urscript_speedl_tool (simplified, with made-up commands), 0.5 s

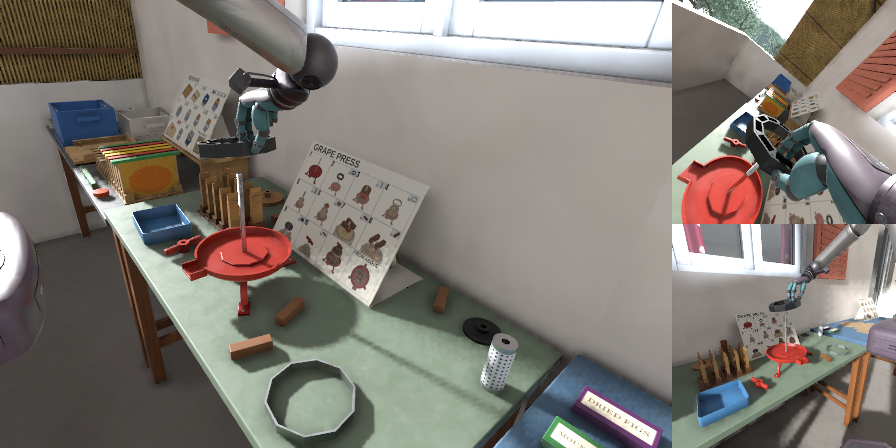R -152 216 744, -19 95 23, -61 -30 74, 19, tips 16 32 123, 24 65 126, 6 65 126, -10 43 56, -22 42 51. Base. Camera 569, 2 46 89, 100 -5 0

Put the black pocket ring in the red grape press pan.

speedl(in_tool([-0.001, -0.061, 0.190, 0.00, 0.00, 0.00]), a=5)
rq_move(245)
set_thumb([0.000, 0.000, 0.000])
set_index([0.000, 0.000, 0.000])
set_middle([0.000, 0.000, 0.000])
set_ring([0.000, 0.000, 0.000])
set_little([0.000, 0.000, 0.000])
set_base([0.000, 0.000, 0.000])
